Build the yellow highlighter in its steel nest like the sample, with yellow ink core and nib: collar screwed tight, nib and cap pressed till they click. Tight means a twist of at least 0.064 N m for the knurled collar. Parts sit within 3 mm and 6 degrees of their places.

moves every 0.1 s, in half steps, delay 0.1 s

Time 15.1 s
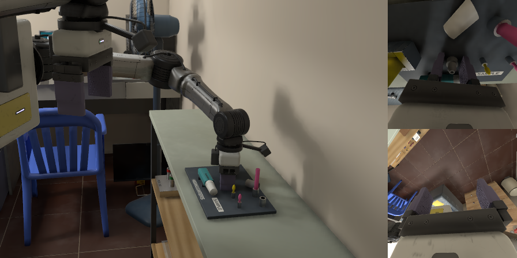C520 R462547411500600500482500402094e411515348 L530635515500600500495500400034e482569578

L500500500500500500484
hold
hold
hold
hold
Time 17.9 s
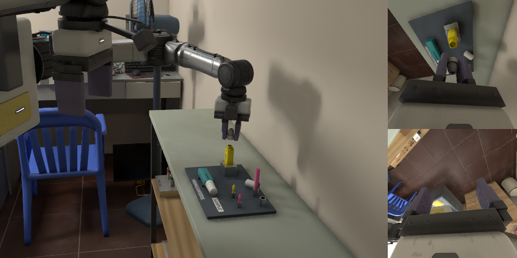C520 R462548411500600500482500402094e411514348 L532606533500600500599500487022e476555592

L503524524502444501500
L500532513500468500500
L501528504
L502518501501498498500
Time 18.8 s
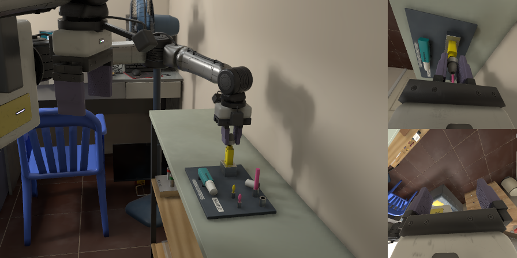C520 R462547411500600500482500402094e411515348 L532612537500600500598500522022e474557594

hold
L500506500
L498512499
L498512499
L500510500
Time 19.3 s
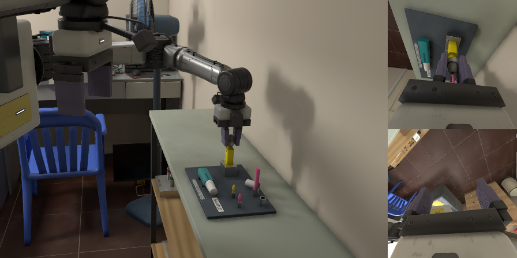C520 R462547411500600500482500402094e411515348 L532613537500600500598500521022e474557594

hold
L500502500
hold
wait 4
L500502500500548500500
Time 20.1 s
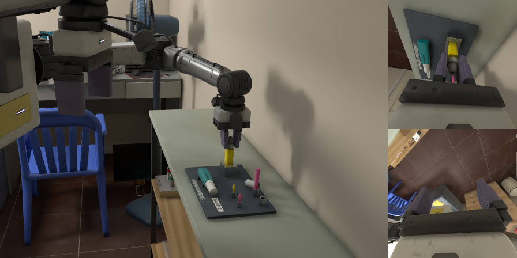C520 R462547411500600500482500402094e411515348 L532614537500600500598500521022e474558594

L500502500500594500500
L500502500500610500500e503498497
L500502500500612500500
L500502500500612500500
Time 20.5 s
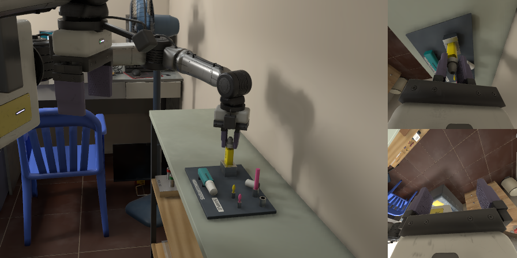C520 R462547411500600500482500402094e411515348 L532614537500600500594500466022e474558594

L498502499500610500500e503498497
L498502499500610500500
L500502500502612501500
L500502500502612501500
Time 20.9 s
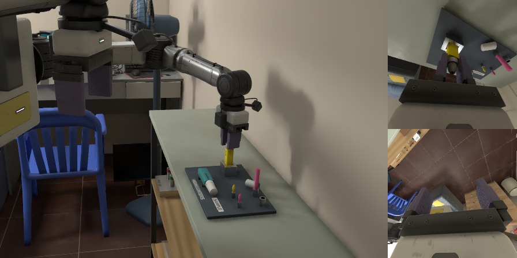C520 R462547411500600500482500402094e412514348 L532614537501600500537499407022e474558594

Re499500502 L500502500500610500500e501498498
L499502502500610500500
L499502502500612500500
L498502499502612501500e500496500
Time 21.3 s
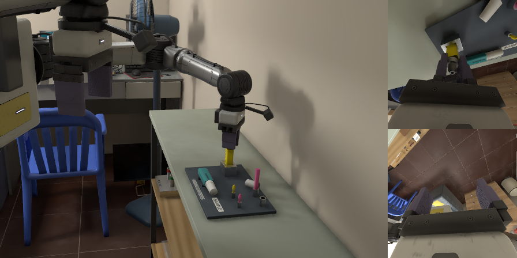C520 R462548411500600500482500402094e411515348 L532614537500600500455500411022e474558594

L500502500502610501500
L500502500500610500500
L499502502500612500500
L499500502500612500500e500498500
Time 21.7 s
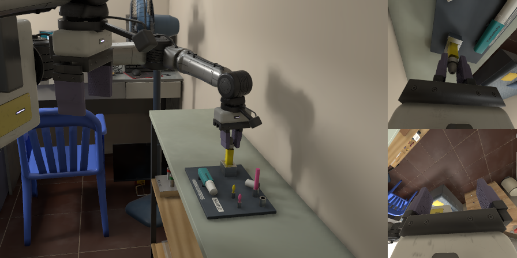C520 R462547411500600500482500402094e411515348 L532614537500600500403500475022e474558594

L500502500500612500500
L500502500500612500500
L498500499500610500500e503496499
L498500499500610500500
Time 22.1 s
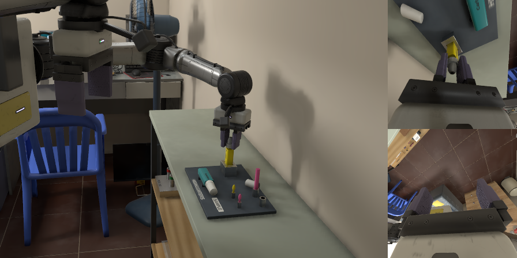C520 R462547411500600500482500402094e411514348 L532615537500600500417500556022e474559594

L500500500500612500500
L500502500500612500500e500496500
L500502500500610500500
L500500500500612500500
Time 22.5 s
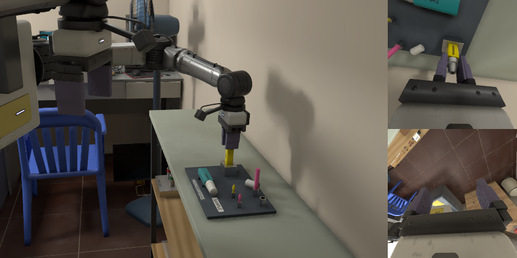C520 R462547411500600500482500402094e411515348 L532615537500600500487500599022e474558594

L500500500500604500500
L500500500500564500500
L500500500500522500500
hold
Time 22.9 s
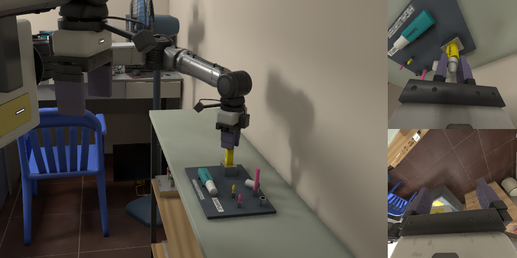C520 R462548411500600500482500402094e411515348 L532615537500600500554500584022e474558594

hold
L500500500500500500510
L500500500500500500509
hold
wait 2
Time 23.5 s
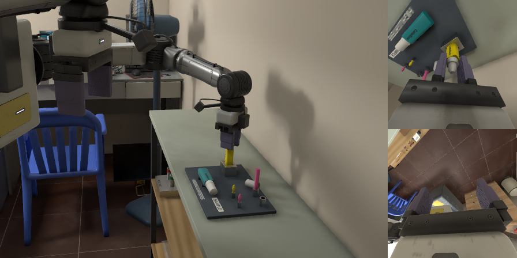C520 R462547411500600500482500402094e411515348 L532615537500600500555500584030e474558594

hold
L500500500500492500500
L500500500500452500500e500496500
L500500500500408500500
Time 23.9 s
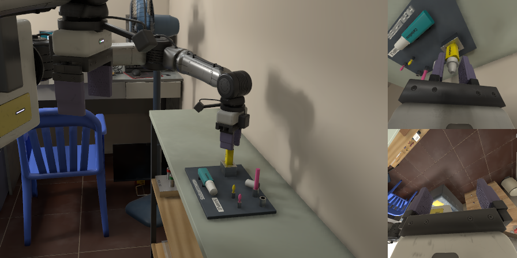C520 R462547411500600500482500402094e411515348 L532615537500600500549500587031e474558594

L500500500500388500500e500498500
L500502500500384500500
L500500500500384500500
L500500500500386500500e500496500
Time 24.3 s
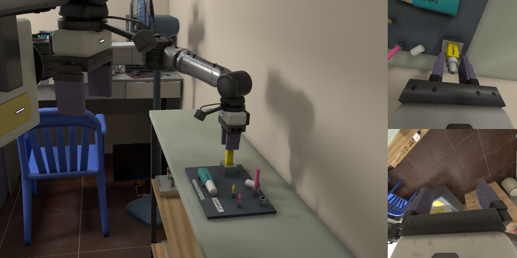C520 R462547411500600500482500402094e411514348 L532615537500600500468500595031e474558594

Re502504501 L500500500500386500500
L500500500500386500500
L500500500500384500500e499496502
L500498500500384500500
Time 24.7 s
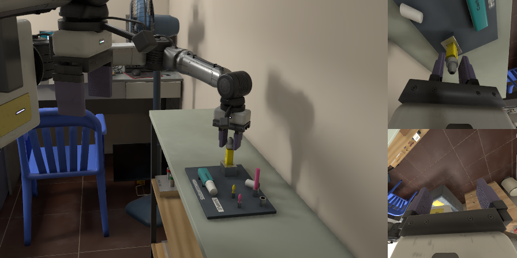C520 R462547411500600500482500402094e412515348 L532615537500600500407500536031e474559594

L500500500500386500500
L500500500500386500500
L500500500500384500500e500496500
L500500500500384500500
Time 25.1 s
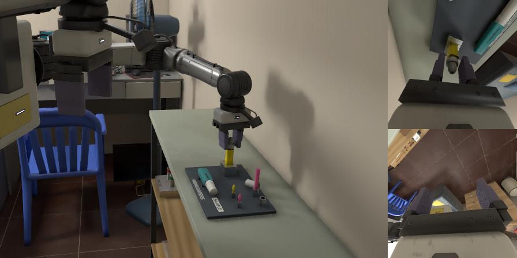C520 R462547411500600500482500402094e412515348 L532615537500600500413500451031e474558594

L500500500500386500500
L500502500500386500500
L500500500500384500500e500500500
L500500500500384500500
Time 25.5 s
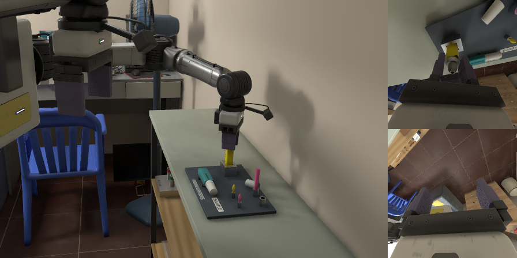C520 R462548411500600500482500402094e412515348 L532615537500600500482500402031e474559594

L500500500500386500500e503496497
L500500500500384500500
L500500500500384500500
L500500500500386500500e500500500
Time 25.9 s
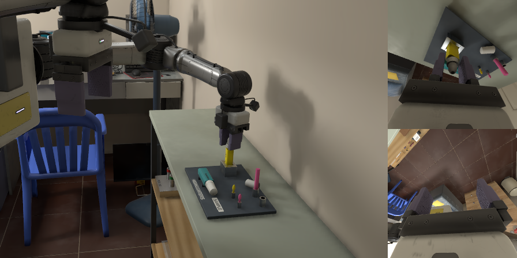C520 R462547411500600500482500402094e412515348 L532615537500600500564500423031e474558594

L500500500500386500500
L500500500500384500500
L500500500500384500500e499498502
L500500500500392500484
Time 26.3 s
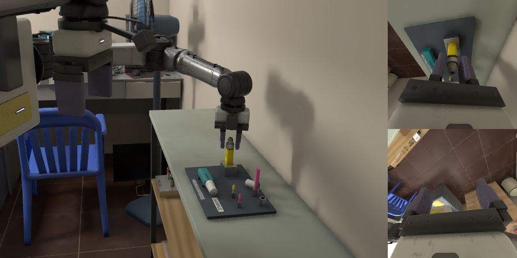C520 R462548411500600500482500402094e412515348 L532615537500600500600500500031e474559594

L500498500500434500500
L500498500500478500500
hold
hold
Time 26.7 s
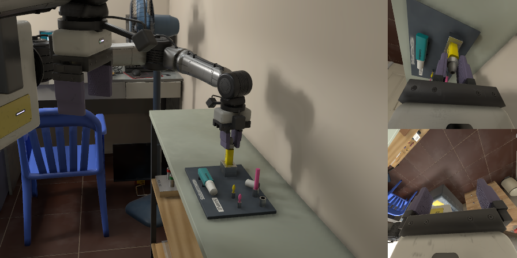C520 R462547411500600500482500402094e411516348 L532615537500600500592500540022e474558594

hold
L500502500500508500500
L500502500500548500490
L500502500500592500500e500494500
L500502500500612500500
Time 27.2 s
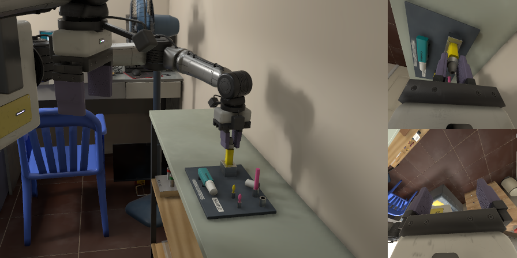C520 R462547411500600500482500402094e411516348 L532615537500600500597500525022e474559594

L500502500500614500500
L498502499500614500500
L498502499500616500500e500500500
L500502500500616500500
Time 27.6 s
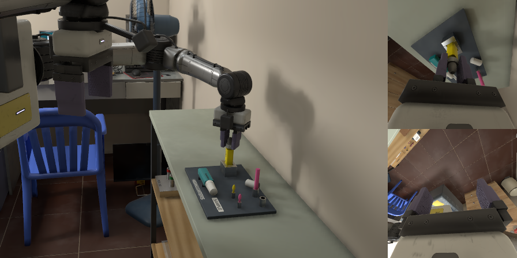C520 R462548411500600500482500402094e412515348 L532615537500600500582500443022e474559594

L500502500499616502500
L498502499499614502500e500498500
L498502499500614500500
L498502499500616500500
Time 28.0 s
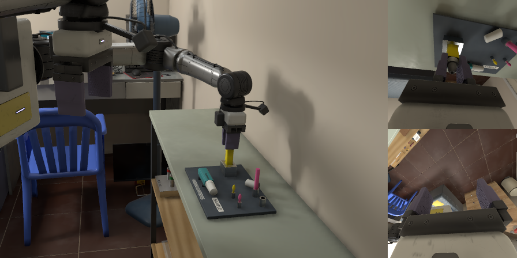C520 R462548411500600500482500402094e412515348 L532615537500600500509500400022e474558594

L500502500500616500500e500500500
L500502500500614500500
L500502500500616500500
Re499500502 L498502499500616500500e500496500
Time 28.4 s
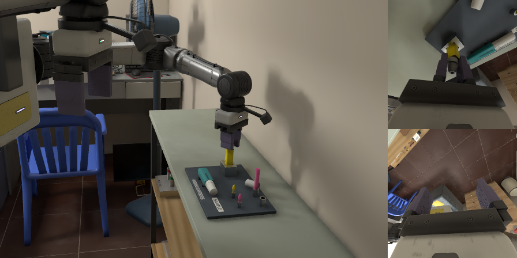C520 R462547411500600500482500402094e412515348 L532615537500600500429500430022e474558594

L498502499500614500500
L500502500500614500500
L500502500500616500500
L499502502500616500500e503494499
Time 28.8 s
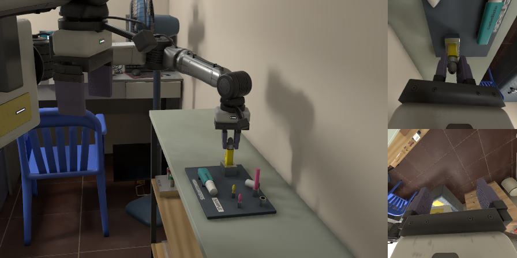C520 R462547411500600500482500402094e411515348 L532615537500600500400500510022e474558594

L499502502500614500500
L500502500502614501500
L500502500502614501500
L500502500500616500500e500496500
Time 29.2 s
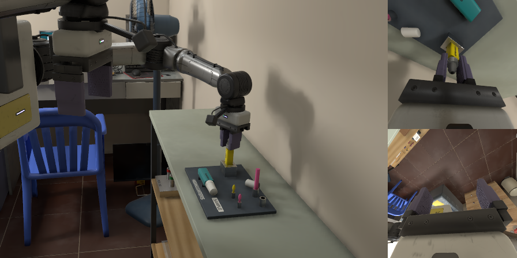C520 R462547411500600500482500402094e411515348 L532615537500600500444500583022e474558594

L499502502500616500500
L499502502500616500500
L500502500500606500500
L500502500500566500500
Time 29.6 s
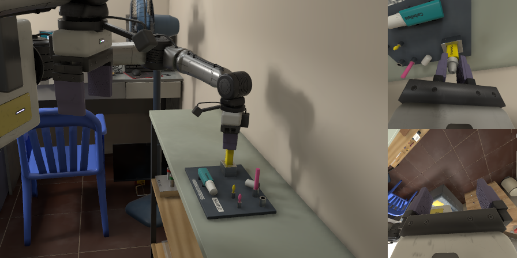C520 R462547411500600500482500402094e411515348 L532615537500600500528500596022e474558594

L500502500500524500500
hold
hold
L500502500500498500510
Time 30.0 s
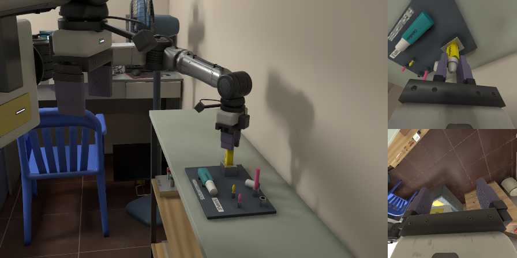C520 R462547411500600500482500402094e411515348 L532615537500600500555500583022e474559594

L500502500500498500509
hold
hold
hold
L500500500
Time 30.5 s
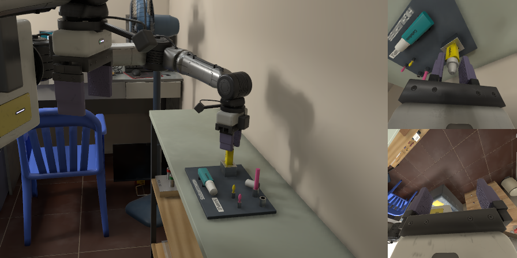C520 R462547411500600500482500402094e411515348 L532615537500600500555500584031e474559594

L500500500500492500500
L500500500500454500500e500494500
L500500500500414500500
L500498500500394500500
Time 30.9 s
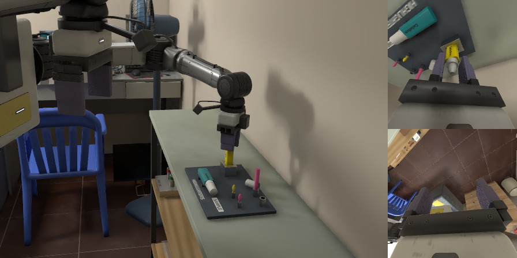C520 R462547411500600500482500402094e411515348 L532615537500600500533500594031e474558594

Re499500502 L500500500500390500500e500498500
L500500500500390500500
L500500500500392500500
L500500500502392501500e500496500
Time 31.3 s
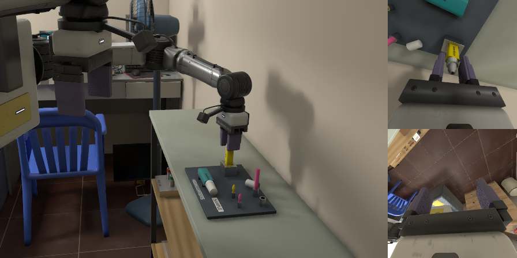C520 R462548411500600500482500402094e411515348 L532615537500600500453500588031e474558594

L500500500502390501500
L500500500500390500500
L500500500500392500500
L500500500500392500500e500498500
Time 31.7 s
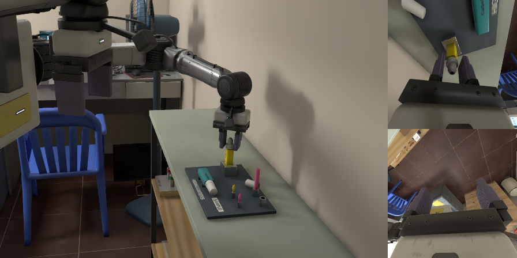C520 R462547411500600500482500402094e411515348 L532615537500600500403500525031e474558594

L500500500500390500500
L500500500500390500500
L500500500500392500500e500500500
Re503506499 L500500500500392500500
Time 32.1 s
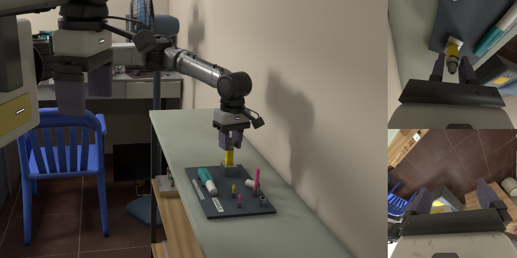C520 R462547411500600500482500402094e411514348 L532615537500600500416500445031e474559594

L500500500500390500500e500498500
L500500500500390500500
L500498500500392500500
L500502500500392500500e500498500
